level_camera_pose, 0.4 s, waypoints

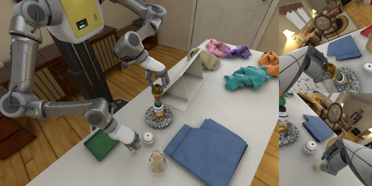R -114 628 301, 0 100 0, 90 0 -43, 14, tips 16 33 134, 25 62 135, 6 64 135, -11 47 61. L 26 461 496, 0 100 0, -95 0 31, 22, tips 15 -32 134, 25 -70 135, 7 -70 135, -11 -43 68. Camera 1492, -9 70 71, 99 12 0
R472657325500600500590500457014t500500500i500500500m500500500r500500500 L506615374500600500405500531022t500500500i500500500m500500500r500500500

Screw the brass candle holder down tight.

R472657325500600500590500457000t497508498i500496499m500497499 L507615374500600500443500582007t501487496i499506498m500506498r500499495
